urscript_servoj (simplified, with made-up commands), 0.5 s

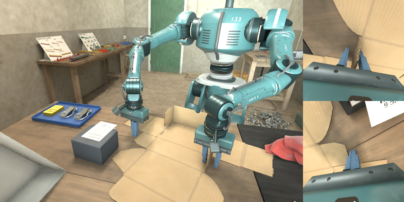R joints 76 19 -102 52 89 -67 32, 582 -170 12, 2 1 -100, 4 -100 -1, 0. L joints 65 13 -73 45 67 -85 32, 572 145 16, -9 0 -100, 3 -100 0, 28. Torso joints 412. Base. Camera 1072 240 442, -76 -51 -40, -56 83 1
right: servoj([1.3210, 0.3389, -1.7827, 0.9109, 1.5610, -1.1759, 0.5633])
right: rq_move(255)
left: servoj([1.1275, 0.2209, -1.2678, 0.7806, 1.1745, -1.4819, 0.5562])
left: rq_move(190)
set_torso([0.412])
set_base([0.000, 0.000, 0.0000])

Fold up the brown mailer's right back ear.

right: servoj([1.3262, 0.3156, -1.7775, 0.9124, 1.5560, -1.1875, 0.5872])
left: servoj([1.1236, 0.2123, -1.2712, 0.7606, 1.1730, -1.4770, 0.5496])
set_base([0.000, 0.000, 0.0001])
